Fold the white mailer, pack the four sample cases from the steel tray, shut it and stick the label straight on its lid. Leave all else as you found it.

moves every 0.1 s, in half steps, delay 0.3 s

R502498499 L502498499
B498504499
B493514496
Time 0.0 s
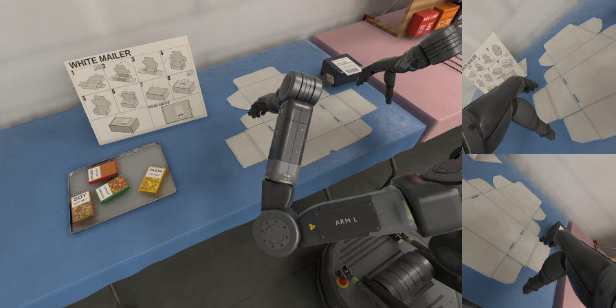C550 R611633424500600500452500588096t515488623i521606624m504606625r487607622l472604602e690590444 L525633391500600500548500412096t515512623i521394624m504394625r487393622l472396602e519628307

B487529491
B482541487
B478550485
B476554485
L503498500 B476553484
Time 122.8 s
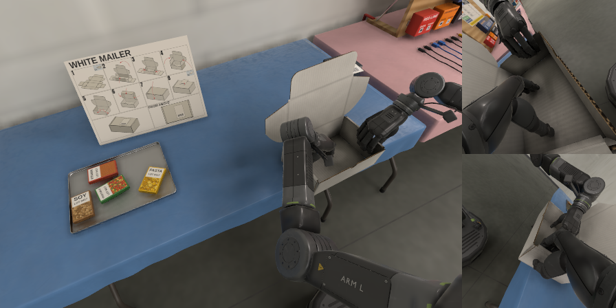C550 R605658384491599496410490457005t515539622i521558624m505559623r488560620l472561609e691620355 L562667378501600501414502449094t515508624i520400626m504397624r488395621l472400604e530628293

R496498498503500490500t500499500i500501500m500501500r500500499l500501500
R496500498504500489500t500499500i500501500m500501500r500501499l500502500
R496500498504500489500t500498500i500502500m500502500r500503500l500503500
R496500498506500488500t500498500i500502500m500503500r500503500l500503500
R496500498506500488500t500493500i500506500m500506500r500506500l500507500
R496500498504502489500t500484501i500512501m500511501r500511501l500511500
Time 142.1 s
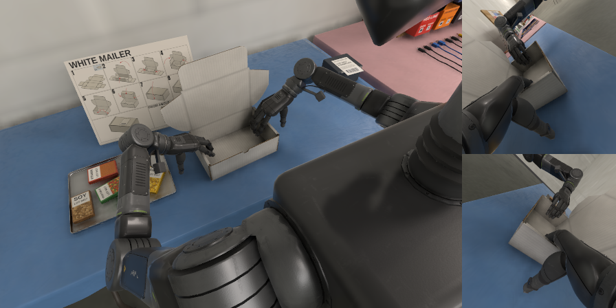C550 R527661415485599492413483455096t515490624i521604625m504604626r488605621l472603603e608619378 L464661380515598509414517452096t515511623i521394624m504396625r488395621l472395602e444629292

R528500491498508501500 L509500516499508498500
R508496491i500503499l499503498 L514496512i501496498l499498497
R492476493 L516478508
R488438494501502502500 L511440504500500500500i500496498l500500499
R495406496i500501500l499503499 L506406501i500499499l500501501
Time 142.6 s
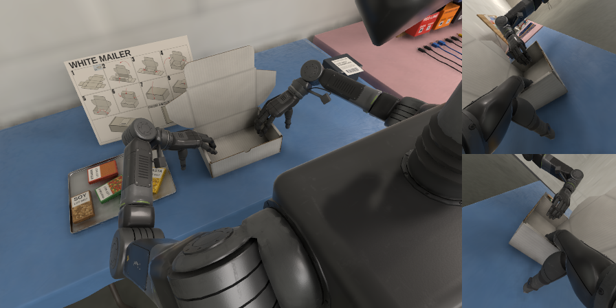C550 R531661413484599493410483460096t515490624i521604625m504604626r488605621l473601604e614620376 L465661383516598508411518458096t515511623i521395625m504396625r488395621l471395602e445627298

R502394496500500500500l499502499 L500394497i500499500l501503503
R503412498 L500412497i500499500
R502450499 L500450497
R499486498 L502484499l501502501
R499498498
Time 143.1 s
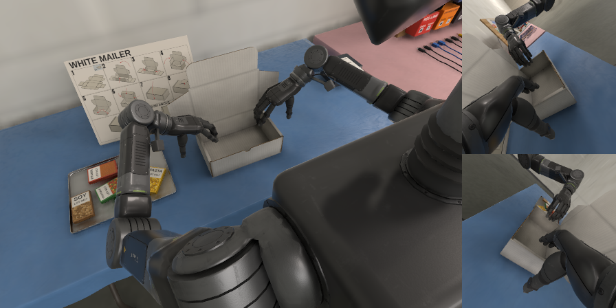C550 R530645412484599494409483462096t515490624i521604625m504604626r488605621l472603603e616616379 L468645385516599507411517459096t515511623i521398625m504396625r488395621l471395601e443623301

hold
R516494495500508497500 L489494486500492503500t500496501i500506501m500505500r500505500l500499500
R553482491501528492500 L460480455494472509500m500506500l500502502
R587470486502546486500 L433468430490454513500t500493500i500506500m500506500r500506500l500505503
R603466481503556483500 L422462418489446516500t500495500i500504500m500505500r500505500l500506503
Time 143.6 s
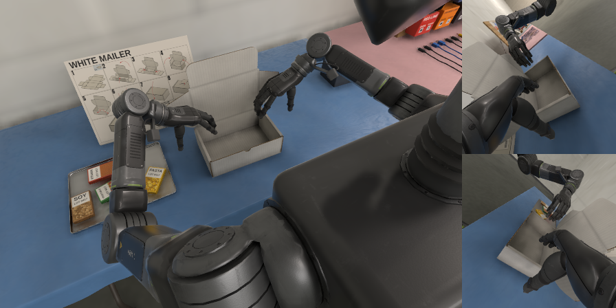C550 R530639412484599493409483462096t515490624i521605625m504604626r488605621l472603603e616614380 L467639385516598507411517459096t515511623i521396625m504396625r488395621l472398603e442621303

R603468484503556483500 L417466422488448514500t500496500l500502501
R602472494501556484500 L406474430490450510500t500495501i500503500m500503500l500501501
R606476506499556488500e597440453 L393482440493454508500t500499500i500501500m500501500
R611482520498556494500e594430446 L384490447495458504500
R618486532499556498500 L376492450498460501500i500499500
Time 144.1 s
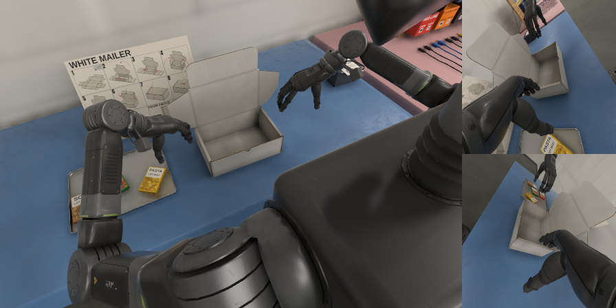C550 R551633410494600500400494498096t515490624i521605625m504604626r488605621l472603603e639609373 L451632369503600503431504428084t515503624i521404626m504404625r488403621l473403606e432619284

R622488537499558498500 L372494451500460500500
R603490531499550498500 L373494452500460500500m500499500e488480450
R555494517500526500500 L374494454500460500500
R516498505500508500500 L371496453498460501500
L371496453498460501500
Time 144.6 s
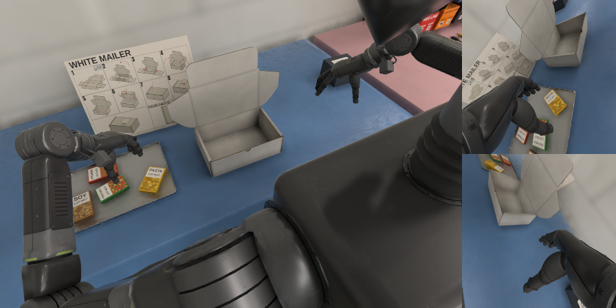C550 R581628416499600500412500548096t515490624i521605625m504604626r488605621l472603603e663590358 L421629354500600500464500407082t515502624i521405626m504405625r488404621l473405607e426612264

L374496454500460503500
L373494452500460503500
L393494460498466501500
L442496478498480501500
R501500502
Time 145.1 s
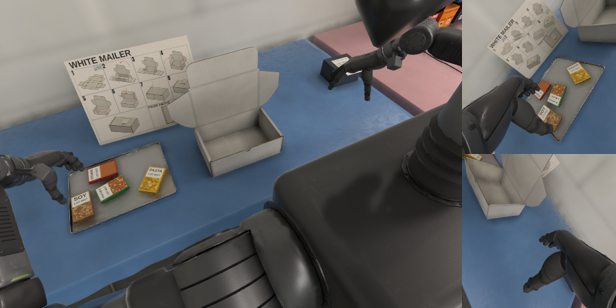C550 R588627418499600500419500559096t515490624i521605625m504604626r488605621l472603603e667582355 L388628341501600500500500400082t515502624i521405626m504404625r488404621l473405607e423607256

L501498502
hold
hold
hold
R501500502 L501500502
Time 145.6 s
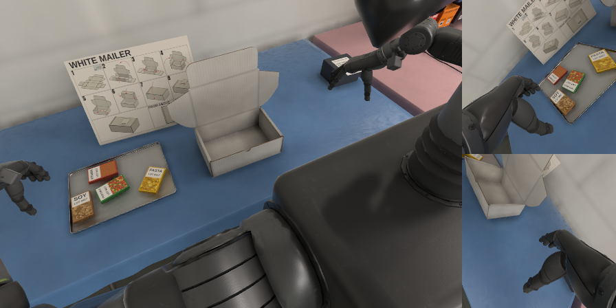C550 R588627418500600500419500558096t515490624i521605625m504604626r488605621l472603603e667583355 L374627335500600500516500401082t515502624i521405626m504404625r488404621l473405607e422604256

L502500503
R503500500
hold
hold
L509518526502480499500t500502500i500498500m500498500r500499500l499497499
L515542551502462499500t500507500i500492500m500493501r500493500l499493497
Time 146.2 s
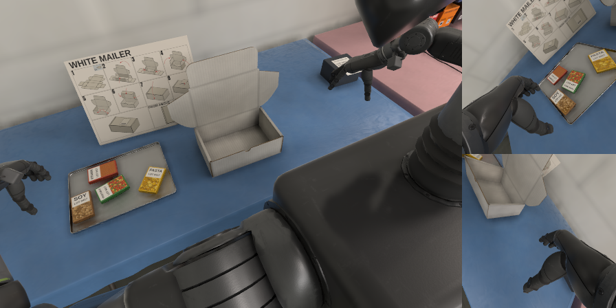C550 R588628418500600500419500558096t515490624i521605625m504604626r488605621l472603603e667583355 L374628335500600500516500401082t515502624i521405626m504404625r488404621l473405607e422604256

L520572557500458500500t500510499m500490501l500493496
L516582548501464502500i500494499m500492500r500494500l500494497
L511560529501478502500i500497499r500495500
L504522509l499496498
L500500500
